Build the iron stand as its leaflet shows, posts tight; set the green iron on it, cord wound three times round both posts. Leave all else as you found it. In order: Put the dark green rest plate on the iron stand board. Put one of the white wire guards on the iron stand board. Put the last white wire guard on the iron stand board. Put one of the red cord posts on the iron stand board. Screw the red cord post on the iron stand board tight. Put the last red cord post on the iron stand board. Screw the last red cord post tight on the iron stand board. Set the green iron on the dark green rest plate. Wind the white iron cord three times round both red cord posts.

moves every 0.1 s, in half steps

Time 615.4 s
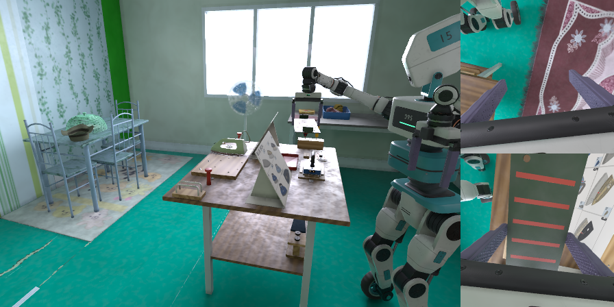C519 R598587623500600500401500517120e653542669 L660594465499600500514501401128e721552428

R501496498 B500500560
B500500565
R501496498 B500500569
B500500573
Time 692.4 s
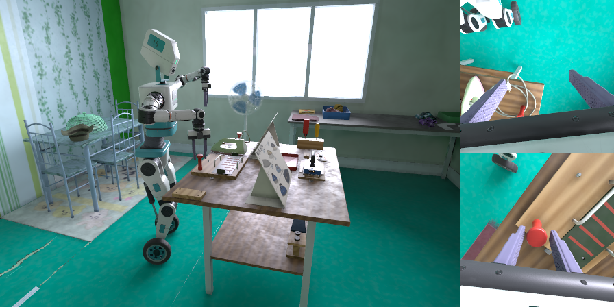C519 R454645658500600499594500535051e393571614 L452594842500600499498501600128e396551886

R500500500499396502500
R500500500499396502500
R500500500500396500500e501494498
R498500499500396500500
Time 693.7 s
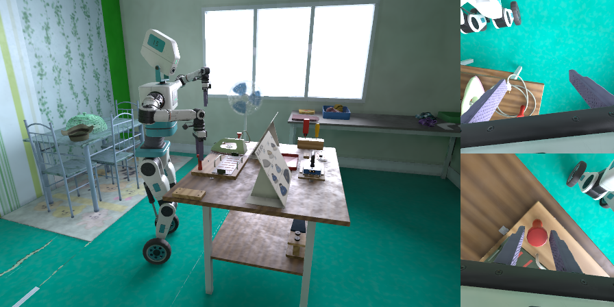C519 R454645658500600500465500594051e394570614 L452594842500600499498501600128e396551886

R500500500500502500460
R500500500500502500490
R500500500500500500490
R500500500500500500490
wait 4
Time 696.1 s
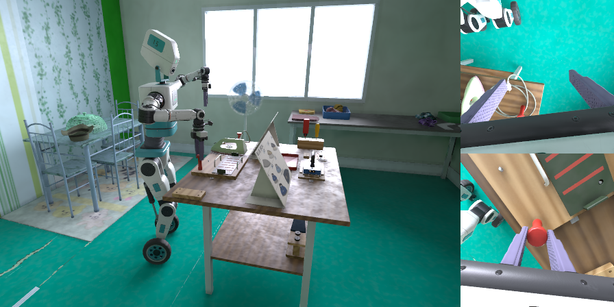C519 R454645657499600500554500416038e394570614 L452594842500600499498501600128e396551886

R504500502499604497500
R504500502499604497500
R504500500499604497500
R504500500498604499500
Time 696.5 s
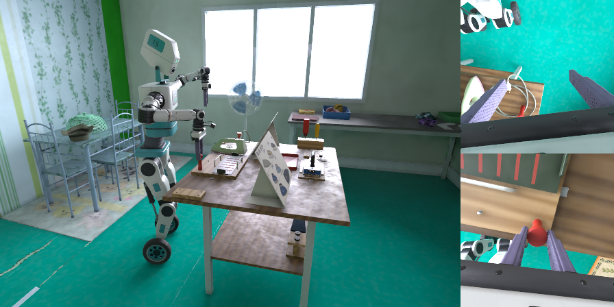C519 R454645658500600500468500405038e393570614 L452594842500600499498501600128e396551886

R504500500498606499500
R503500499498606499500
R503500499498604499500
R503500499498604499500
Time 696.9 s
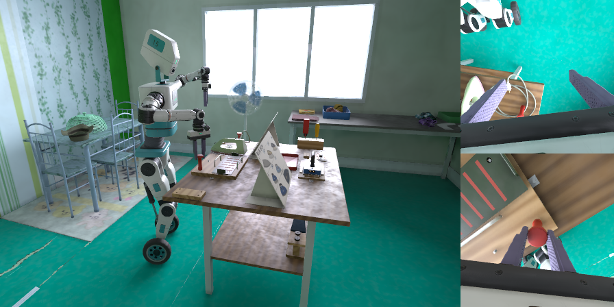C519 R454645658500600501410500457038e393570614 L452594842500600499498501600128e396551886

R503500499498604499500
R503500499498606499500
R503500499498606499500
R503500499498598499513
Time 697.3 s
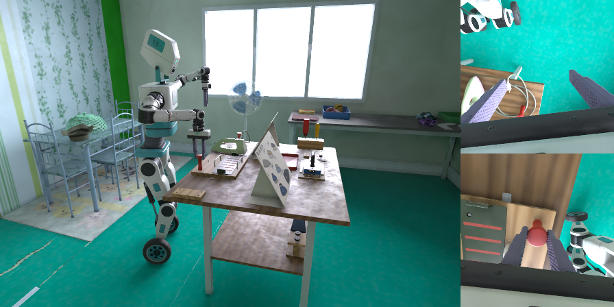C519 R454645658500600500406500535038e393570614 L452594842500600499498501600128e396551886

R501500498500560500500
R501500498500520500500
hold
hold
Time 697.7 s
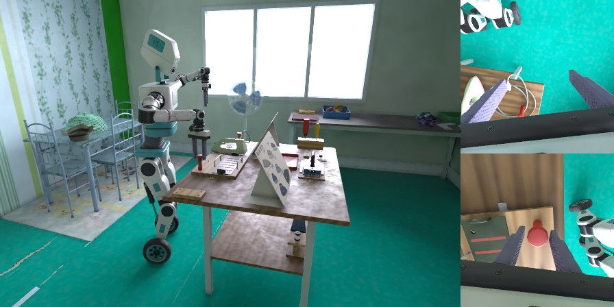C519 R454645658500600500414500551051e393570614 L452594842500600499498501600128e396551886

R500500500
R500500500500492500500
R500500500500456500500
R500500500500416500500
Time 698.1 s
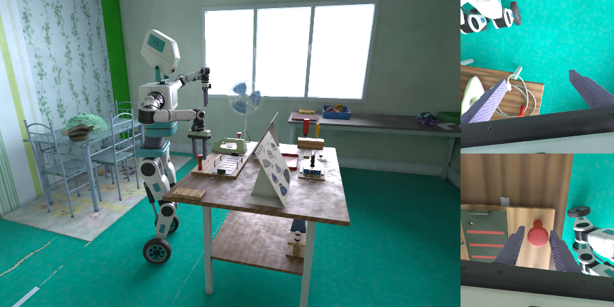C519 R454645658500600500407500537051e393571614 L452594842500600499498501600128e396551886

R500500500499400502500
R500500500499396502500
R500500500500394500500
R500500500500396500500
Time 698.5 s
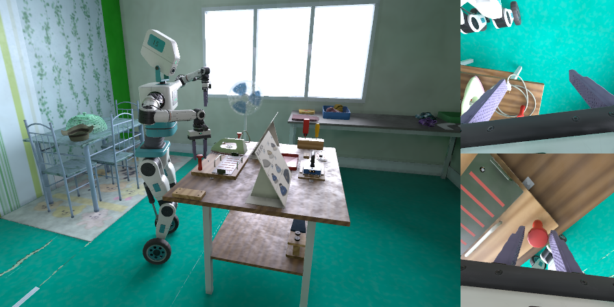C519 R454645658500600500412500452051e394571614 L452594842500600499498501600128e396551886

R500500500500396500500
R500500500500396500500
R500500500500396500500
R500500500500396500500e501494498
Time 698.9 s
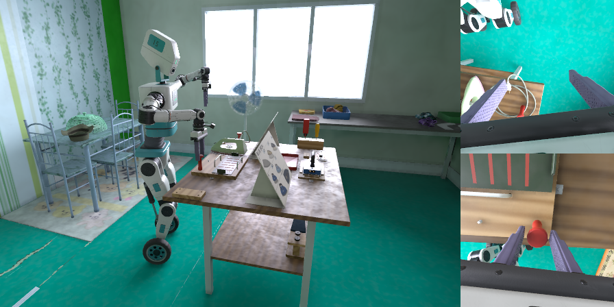C519 R454645658500600499464499407051e394571614 L452594842500600499498501600128e396551886

R500500500500394500500
R500500500500394500500
R498502499499396502500
R500500500499396502500
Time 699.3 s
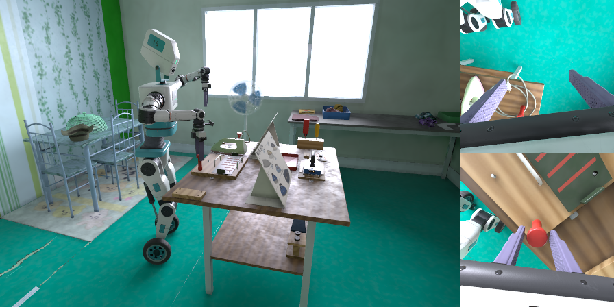C519 R454645658500600499551499414051e394570614 L452594842500600499498501600128e396551886

R500500500500396500500
R500500500500396500500
R500500500500396500500
R500500500499396502500
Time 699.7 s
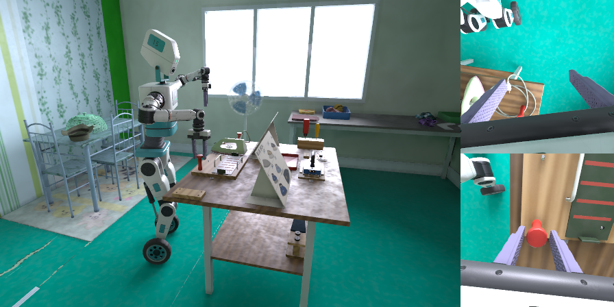C519 R454645658501600499597499476051e393570614 L452594842500600499498501600128e396551886

R500500500499396502500
R500500500501396503500
R500500500502396501500
R500500500500394500500
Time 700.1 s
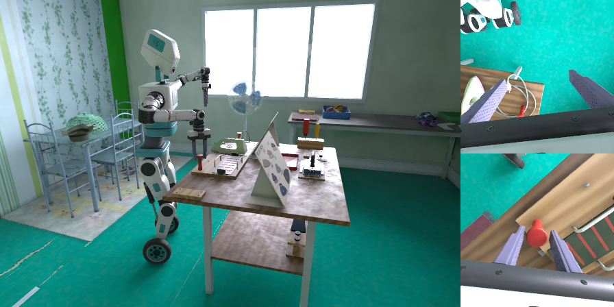C519 R454645658500600500585500553051e393570614 L452594842500600499498501600128e396551886

R500500500500394500500
R500500500500396500500
R500500500499396502500
R500500500499396502500
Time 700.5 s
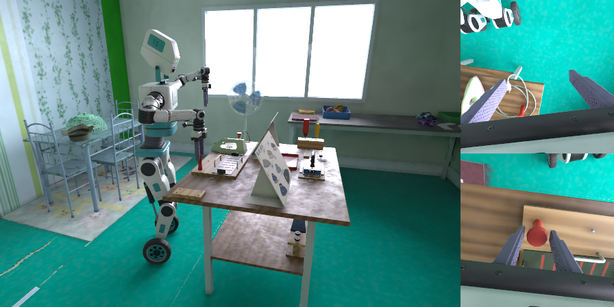C519 R454645658500600500521500598051e394571614 L452594842500600499498501600128e396551886

R500500500500396500500
R500500500500402500500
R500500500500440500500
R500500500500480500500
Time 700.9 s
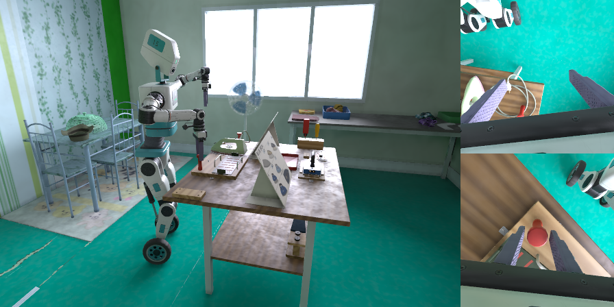C519 R454645658500600500465500594051e394571614 L452594842500600499498501600128e396551886

hold
R500500500500500500460
R500500500500500500460
R500500500500500500460
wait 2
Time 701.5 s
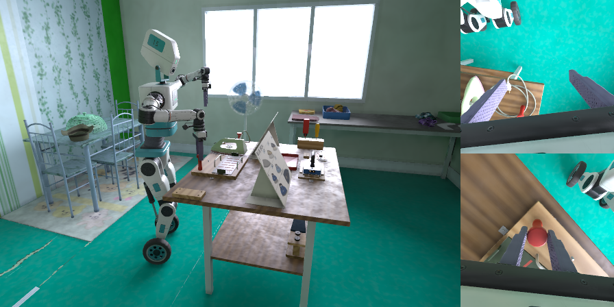C519 R454645658500600500465500594041e394571614 L452594842500600499498501600128e396551886

R500500500500502500490
R500500500500502500490
R500500500500500500490
hold
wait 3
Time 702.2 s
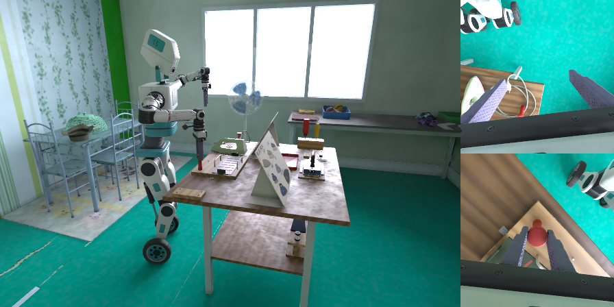C519 R454645658500600500465500594038e394571614 L452594842500600499498501600128e396551886

R500500500500542500500
R500500500500584500500
R500500500500600500500
R500500500498600499500
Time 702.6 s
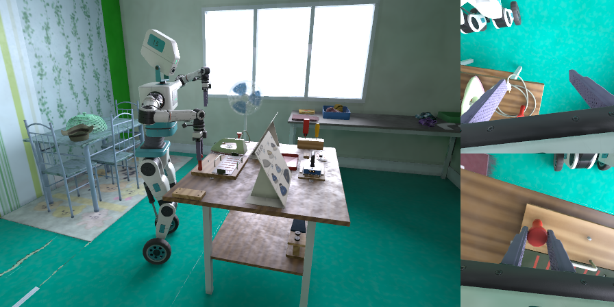C519 R454645658500600500515500599038e394571614 L452594842500600499498501600128e396551886

R500500500498600499500
R500500500498600499500
R500500500500600500500
R500500500500600500500
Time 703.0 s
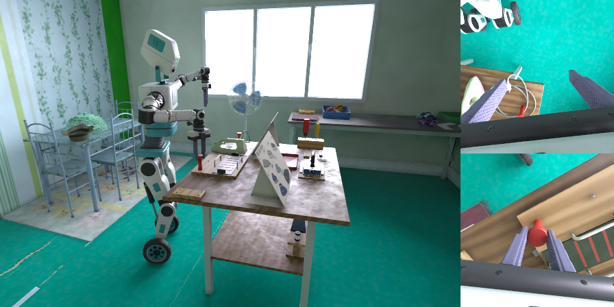C519 R454645657500600500579500561038e393571614 L452594842500600499498501600128e396551886

R501500503500602500500
R501500503498602499500
R501500503499600497500
R501500503501600498500
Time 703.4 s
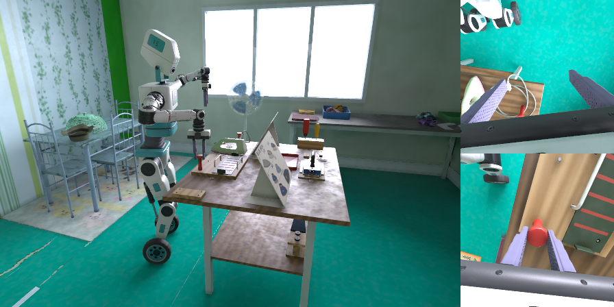C519 R454645657500600499598500479038e394571614 L452594842500600499498501600128e396551886

R502500501501600498500
R504500502501600498500
R504500502501600498500
R504500502499600497500
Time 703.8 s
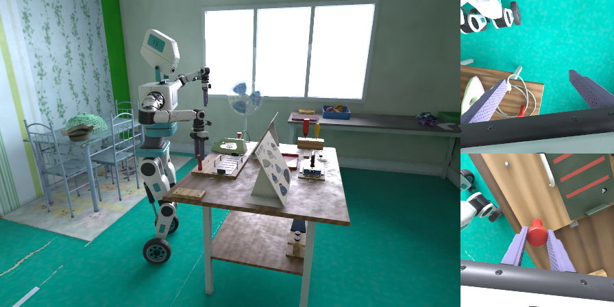C519 R454645657499600500563500423038e394571614 L452594842500600499498501600128e396551886

R504500502499602497500
R504500502499602497500
R504500500499600497500
R504500500499600497500
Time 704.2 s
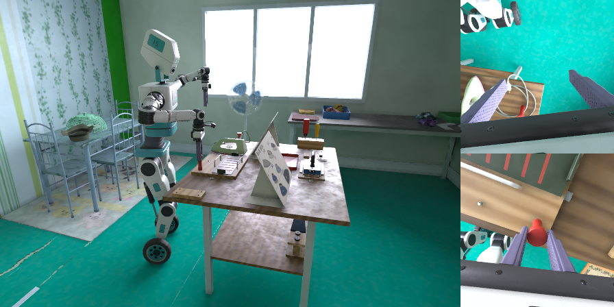C519 R454645658499600500483500401038e393571614 L452594842500600499498501600128e396551886

R504500500497602497500
R504500500496596498500
R499500502500564500500
hold
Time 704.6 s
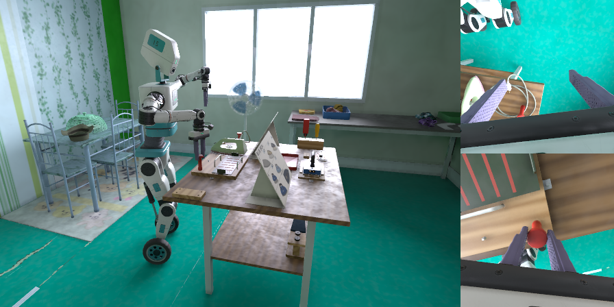C519 R454645657500600499436499423038e394572614 L452594842500600500498501600128e396551886

hold
hold
R500500500500500500500
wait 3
R500500500500500500527 L509506495500500500460
R500498500 L522512490500500500460
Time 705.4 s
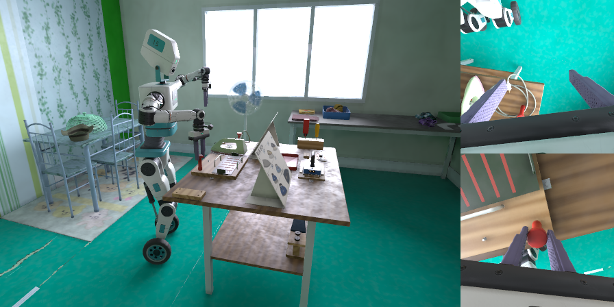C519 R454645657500600499436499423038e394572614 L453595841500600499498501600128e397551886

R499490502500504500500 L542522483500500500460
R499474502502506501500 L558532475
R499452502 L572542467
R501436498 L585546462501500498460
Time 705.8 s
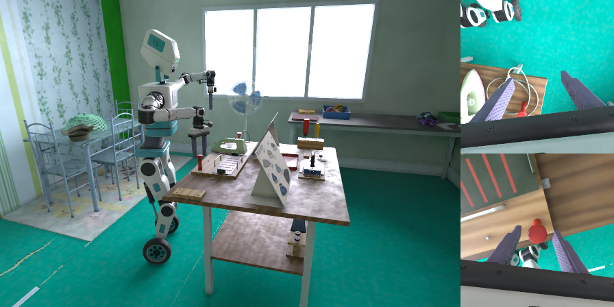C519 R454640658500600499434500425065e393571614 L465601836499600500498500600088e407546882

R498426488500498500500 L591548460501502498477e573474459
R494426478500494500505 L589548459
R490436461502488501500 L589548459
R486448444501484503500 L589548459
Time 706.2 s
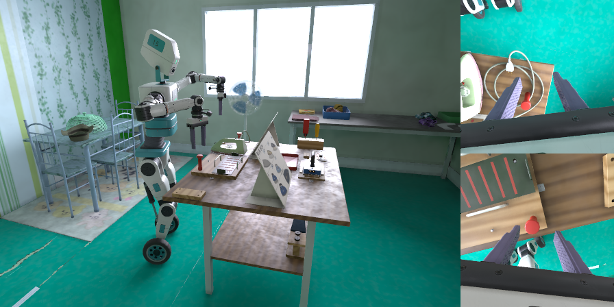C519 R453624653501600500438500422070e389566613 L484612827499600500499500600065e425542871

R484464428499478502500 L589548459
R482472419500474500500 L589548459
R480476413502474501500 L589548459e568518431
R481478412502474501500 L589546459e564522425
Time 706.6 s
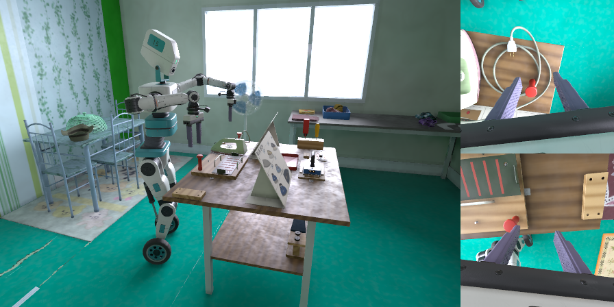C519 R449617635500600501453500412070e377556614 L503623818499600500499500600065e441546857

R480480418500476500500 L580542464e556530428
R484482430500478500500 L569536470e545530434
R489486450498484499500 L548524479
R492492468498490499500 L530516486
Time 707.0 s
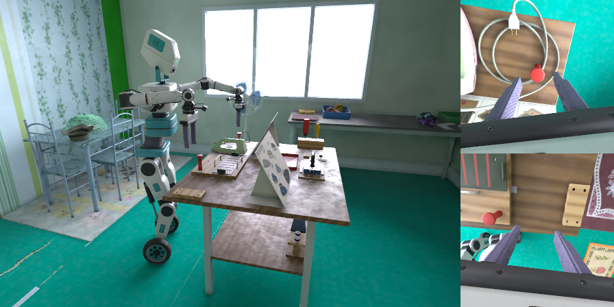C519 R446613620500600501467501405070e371552615 L518631812499600500499500600065e451552842

R495496487 L514506493
R499498497 L505500498
hold
hold
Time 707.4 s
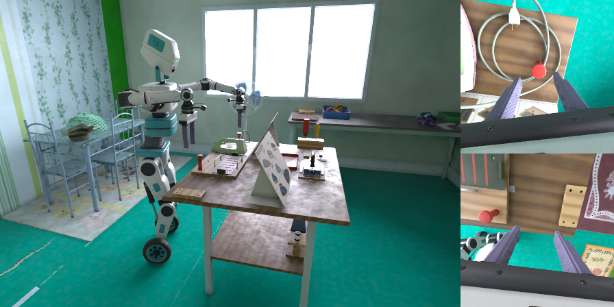C519 R445612618500600501469501405070e370551615 L520632811500600500499500600065e452553840

L499502502500502496500
L499506502499502491500
L499512502500500485500
L497516503500498478500
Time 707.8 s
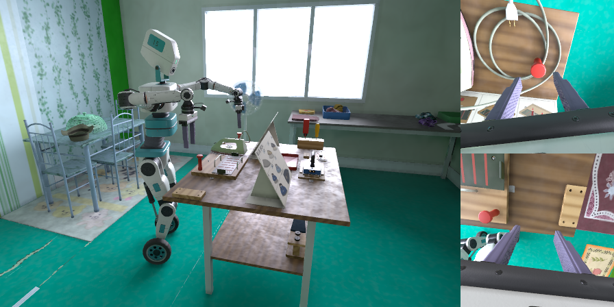C519 R445613618500600501469501405070e370551615 L519633811509600500500500600065e450552845

L497518503501500477500
L495518502501500477500
L495518502499500476500
L495518502499500476500
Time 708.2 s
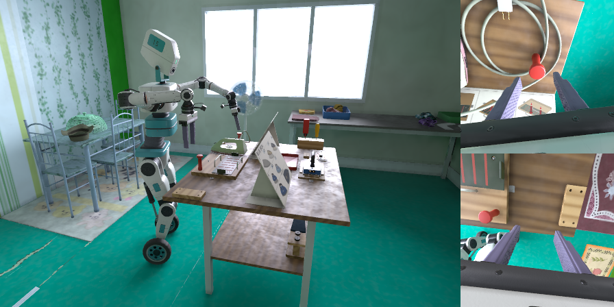C519 R445613618500600501469501405070e370551615 L518638812527596501499500600065e444551854

L497516503499500476500
L497516503499500478500
L501524503499500482500
L509532499501500487500
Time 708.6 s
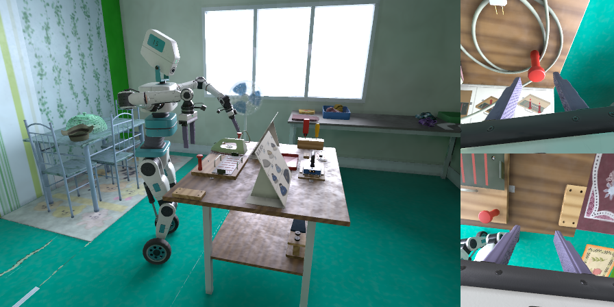C519 R445612619500600501469501405070e370551615 L518642812542591500499500600065e440552860

L513540499501500492500
L517540501
L517534501
L513524501
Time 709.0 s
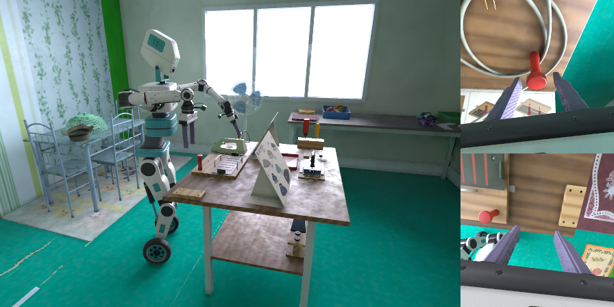C519 R445612619500600501469501405070e370551615 L522650812544590500499500600065e443556858

L506512500
hold
hold
L498500499500500500460
L500500500500500500460e502492496
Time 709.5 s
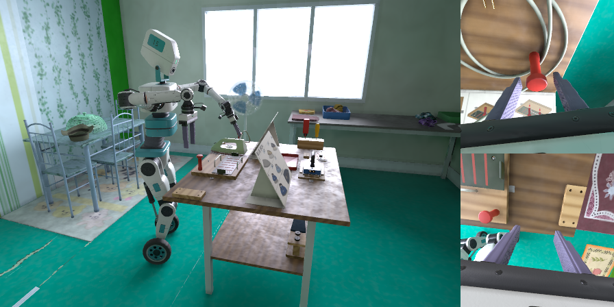C519 R445613618500600501469501405070e370551615 L522651812544590500499500600065e443557857

L500500500500500500460
L500500500500500500460
L498500499500500500461
hold
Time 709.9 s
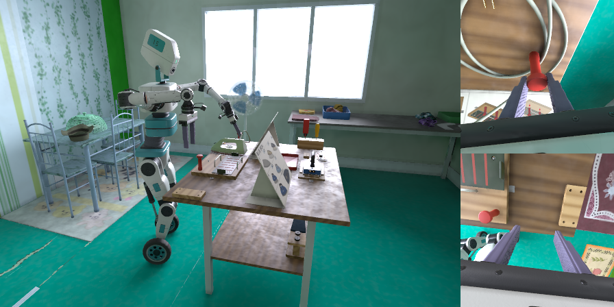C519 R445613618500600501469501405070e370551615 L522651812544590501499500600038e443556857

L500498500
L502488501
L502472501
L500446500
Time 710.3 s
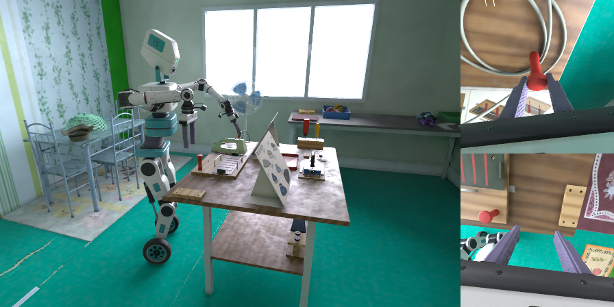C519 R445613618500600501469501405070e370551615 L522647812544590500499500600038e443555857

L498422499
L495410496499502502500
L491410490500504500500
L478422475500508500500
